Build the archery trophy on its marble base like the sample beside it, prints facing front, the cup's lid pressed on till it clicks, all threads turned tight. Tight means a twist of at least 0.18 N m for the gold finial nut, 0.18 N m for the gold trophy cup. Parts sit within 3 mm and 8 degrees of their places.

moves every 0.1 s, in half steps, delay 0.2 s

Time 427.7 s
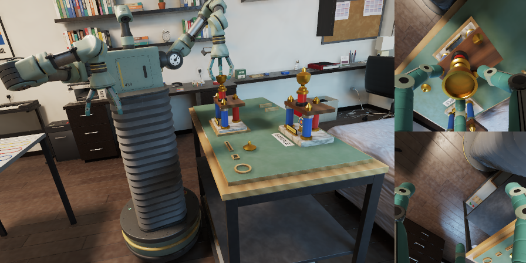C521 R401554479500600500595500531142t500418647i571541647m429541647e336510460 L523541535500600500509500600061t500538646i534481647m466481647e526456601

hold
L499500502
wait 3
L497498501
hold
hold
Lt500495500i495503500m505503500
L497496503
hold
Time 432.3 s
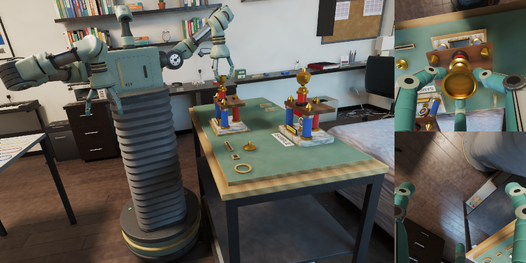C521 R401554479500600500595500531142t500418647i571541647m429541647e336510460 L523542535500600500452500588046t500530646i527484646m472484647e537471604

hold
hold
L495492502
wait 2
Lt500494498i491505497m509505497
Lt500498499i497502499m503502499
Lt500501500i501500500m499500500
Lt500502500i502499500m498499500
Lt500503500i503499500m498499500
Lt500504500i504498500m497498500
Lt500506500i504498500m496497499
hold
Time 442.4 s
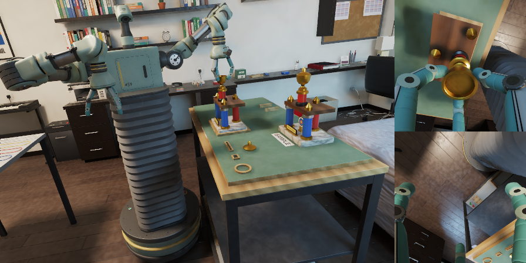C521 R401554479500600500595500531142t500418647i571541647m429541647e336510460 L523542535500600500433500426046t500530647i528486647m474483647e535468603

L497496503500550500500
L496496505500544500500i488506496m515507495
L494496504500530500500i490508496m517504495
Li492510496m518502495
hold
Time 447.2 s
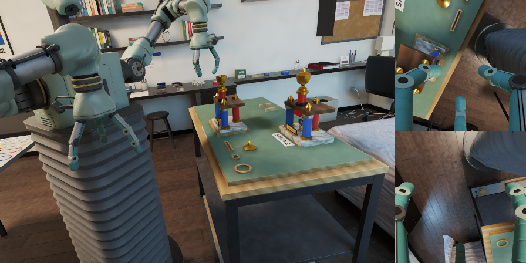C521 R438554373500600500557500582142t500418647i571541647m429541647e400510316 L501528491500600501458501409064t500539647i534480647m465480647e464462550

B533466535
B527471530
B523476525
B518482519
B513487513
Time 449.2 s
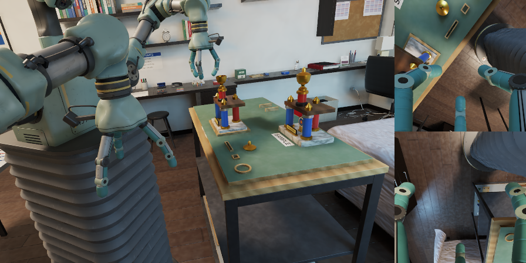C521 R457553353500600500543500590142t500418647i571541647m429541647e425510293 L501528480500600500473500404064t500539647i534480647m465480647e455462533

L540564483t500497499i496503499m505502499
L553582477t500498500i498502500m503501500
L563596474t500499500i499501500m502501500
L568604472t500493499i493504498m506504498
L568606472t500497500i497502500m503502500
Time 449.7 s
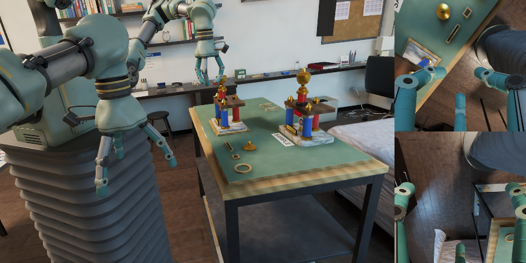C521 R457554353500600500543500590142t500418647i571541647m429541647e425510293 L508539477500600501473501404051t500534646i529483647m471483647e467465529

L568606472i497501499m503502499
L568606472t500496499i494503498m506503498
L568606472t500499500i498501500m501501500
L568606472t500495499i495503499m505503499
L568604472t500500501i501500501m499500501
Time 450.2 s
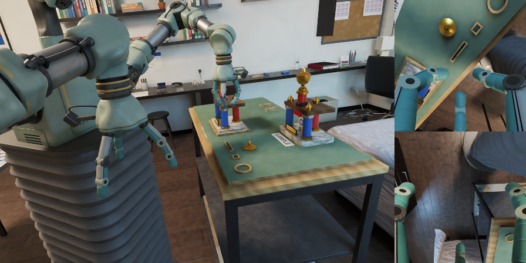C521 R457554353500600500543500590142t500418647i571541647m429541647e425510293 L523562471499600501473501404038t500528646i523487645m478487645e485474520

L562594476t500501501i502499501m498499501
L555582478t500502501
L543564482
L531548486
L516528491
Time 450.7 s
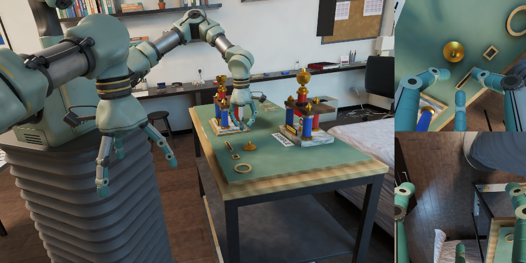C521 R457554353500600500543500590142t500418647i571541647m429541647e425510293 L536583465499600501474501404039t500528647i523487646m477487646e499484508

hold
hold
L498496499
hold
hold
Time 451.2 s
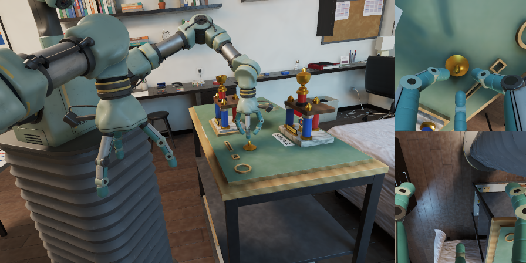C521 R457553353500600500543500590142t500418647i571541647m429541647e425510293 L540588464500600500473500404039t500528647i524486646m476487646e501487506

hold
L499514504t500496500i497502500m503501500
L502530507t500495500i496502500m504502500
L503544510t500495500
L502546507t500495500i496502500m504502500
L500538504t500495500i496502500m504502500
L499528502t500495500i496502500m504502500
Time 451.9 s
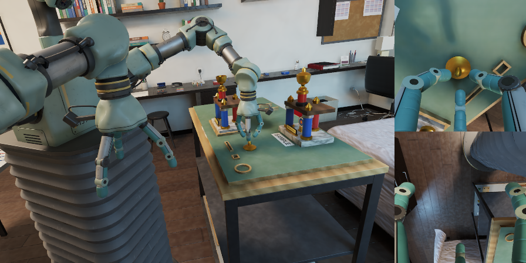C521 R457554353500600500543500590142t500418647i571541647m429541647e425510293 L541593465500600500473500404031t500523647i520488646m479488646e503491505

L497514501t500495500i496502500m504502500
Lt500495500i496502500m504502500
Lt500495500i496502500m504502500
Lt500495500i496503500m504502500
Lt500495500i496503500m504503500
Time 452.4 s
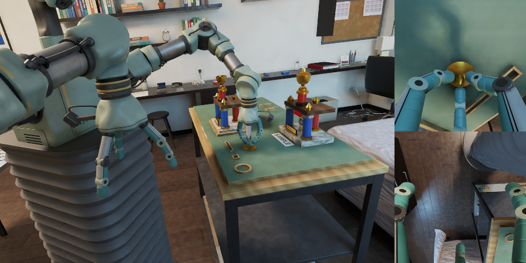C521 R457554353500600500543500590142t500418647i571541647m429541647e425510293 L541598465500600500473500404018t500516647i515491646m485491646e504493505

Lt500495500i496503500m504503500
Lt500499499i499501499m501501499
Lt500495497i493504496m507504496
Lt500490494i487507492m513507492
Lt500486493i484509490m516509490
Lt500487493
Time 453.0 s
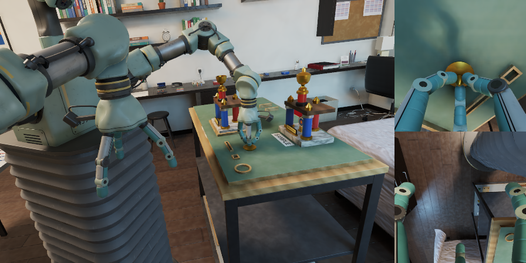C521 R457554353500600500543500590142t500418647i571541647m429541647e425510293 L541598465500600500473500404010t500512647i512493646m488493646e504493505

hold
L496484499t500489494
L497462501
L494436515e478474526
L489414536
L480400559500498500500
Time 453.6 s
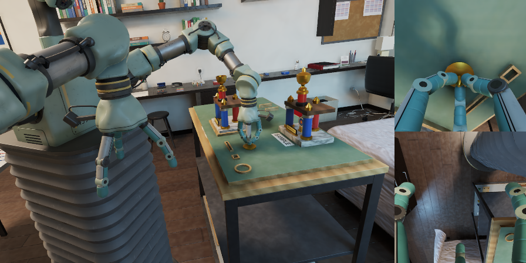C521 R457554353500600500543500590142t500418647i571541647m429541647e425510293 L541595466500600500474500404008t500510646i511493646m489493646e503491506

L476394576
L473394584499496502500
L474396588
L475396587500496500500
L476394589502496501500
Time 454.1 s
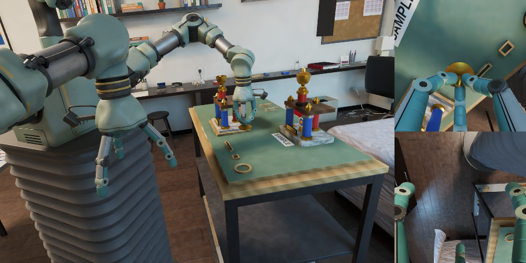C521 R457553353500600500543500590142t500418647i571541647m429541647e425510293 L537575479500600499475500403008t500510646i511493646m489493646e489482522

L476394589502496501500
L476394589502496501500
L474394588
L473394590502496501500
L473394590
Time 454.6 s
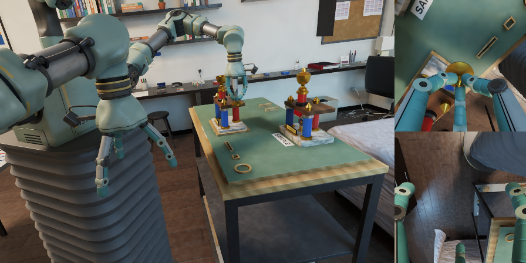C521 R457554353500600500543500590142t500418647i571541647m429541647e425510293 L533554497500600499477499403008t500510646i511493646m489493646e472476534

L474396593502496501500
L473402597502496501500
L471410602502496501500
L470426604502496501500
L469444602502496501500
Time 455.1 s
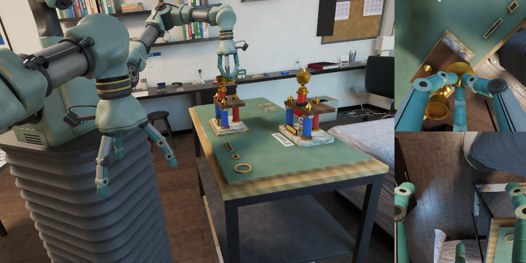C521 R457554353500600500543500590142t500418647i571541647m429541647e425510293 L528534517500600499480499402008t500510646i511493646m489493646e458468537

L474472582
L483504553
L491520524
hold
hold
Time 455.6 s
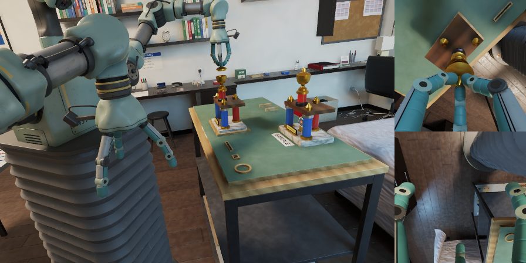C521 R457553353500600500543500590142t500418647i571541647m429541647e425510293 L523527534500600499482499402008t500510646i511493646m489493646e453467539

hold
hold
hold
L496498499
L496502499
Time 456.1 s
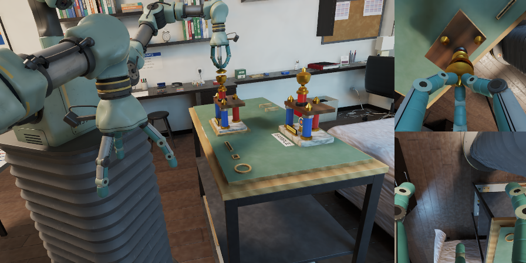C521 R457554353500600500543500590142t500418647i571541647m429541647e425510293 L523529535500600500482500402008t500510646i511493646m489493646e453468539

L495506496e504512508
L495510496
L494510493
L495510496
L495508496
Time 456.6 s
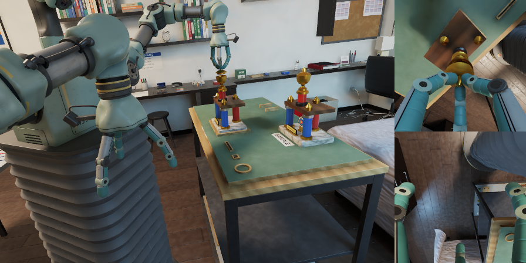C521 R457553353500600500543500590142t500418647i571541647m429541647e425510293 L523530534500600499482499402008t500510646i511493646m489493646e452470540

L496506499
L496506499
L496506499
L496506499
hold
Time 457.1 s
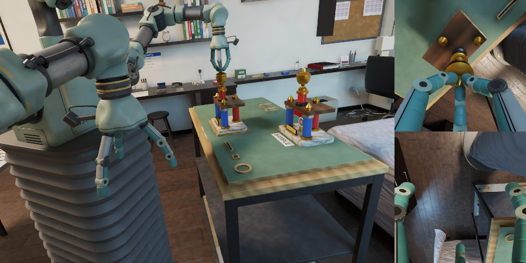C521 R457554353500600500543500590142t500418647i571541647m429541647e425510293 L523532534500600500482500402008t500510646i511493646m489493646e452471541

L496500499
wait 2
L496502499
L496506499
L496508499
L496512499
L498516499
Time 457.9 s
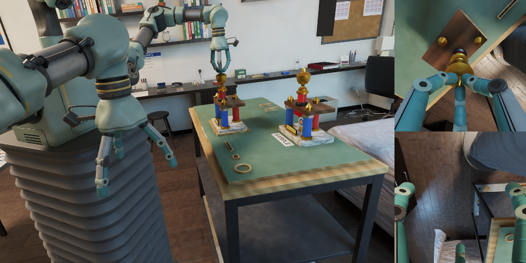C521 R457553353500600500543500590142t500418647i571541647m429541647e425510293 L523533534500600500482500402008t500510646i511493646m489493646e452471541

L498518499m516508491
L497522501
L497524501
L497528501t500489494m515509491
L498528499
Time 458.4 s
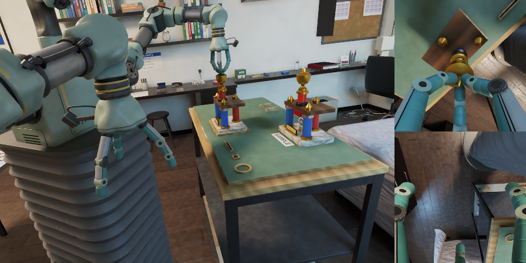C521 R457554353500600500543500590142t500418647i571541647m429541647e425510293 L523534534501600500482500402008t500509645i511493645m489493645e453472542

L497528501
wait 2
L497520501
L497512501
L497504501
L497498501
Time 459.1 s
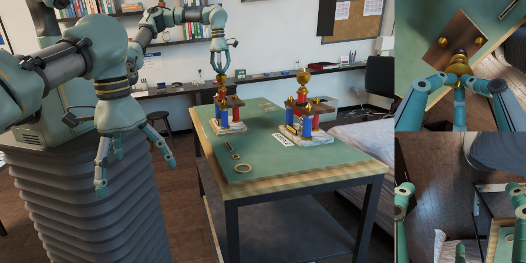C521 R457554353500600500543500590142t500418647i571541647m429541647e425510293 L523534534501600500482500402008t500509645i511492645m489492645e453472542

L497498501
hold
hold
hold
L496498499
hold
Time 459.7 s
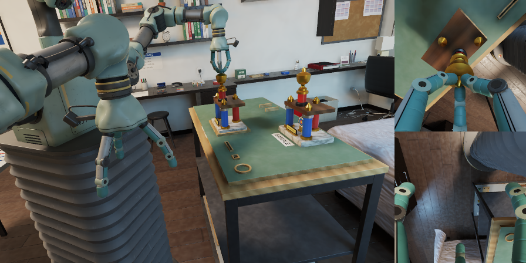C521 R457553353500600500543500590142t500418647i571541647m429541647e425510293 L523534534500600500482500402008t500510645i511493645m489493645e453471541

L496496499
L496494499
L496492499
hold
L496490499
hold
L496488499
L496488499
L496486499
L496496499
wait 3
